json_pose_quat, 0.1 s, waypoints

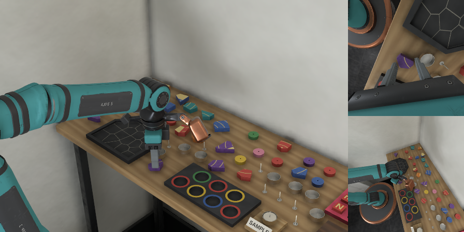R 460 -8 32, 0 0 -100, 75 66 0, 47. Camera -423 -929 992, 61 58 -54, 67 -74 -3
{"arm": {"position": [0.460, -0.008, 0.032], "rotation": [0.002, 0.415, 0.910, 0.002], "gripper": 0.047}}

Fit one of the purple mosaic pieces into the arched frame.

{"arm": {"position": [0.460, -0.008, 0.022], "rotation": [0.000, 0.415, 0.910, -0.002]}}
